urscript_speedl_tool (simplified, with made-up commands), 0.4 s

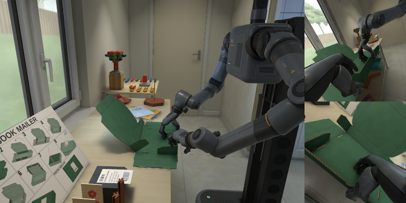R 115 514 1055, 24 97 -2, -97 24 3, 61, tips 17 8 124, 27 89 124, 6 82 124, -15 78 121. L 140 468 850, -1 88 47, 59 39 -71, 41, tips 17 -17 124, 26 -74 125, 6 -76 125, -15 -76 121. Base. Camera 1242, 0 29 96, 100 -1 0

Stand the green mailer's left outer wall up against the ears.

right: speedl(in_tool([0.000, 0.000, 0.000, 0.00, 0.00, 0.00]), a=5)
right: rq_move(132)
right: set_thumb([0.000, 0.000, 0.000])
right: set_index([0.000, 0.000, 0.000])
right: set_middle([0.000, 0.000, 0.000])
right: set_ring([0.000, 0.000, 0.000])
left: speedl(in_tool([-0.001, 0.035, 0.019, 0.67, 0.00, 0.04]), a=5)
left: rq_move(148)
left: set_thumb([-0.001, 0.013, 0.002])
left: set_index([0.001, -0.010, 0.001])
left: set_middle([0.000, 0.000, 0.000])
left: set_ring([0.000, 0.000, 0.000])
set_base([0.000, 0.000, 0.000])
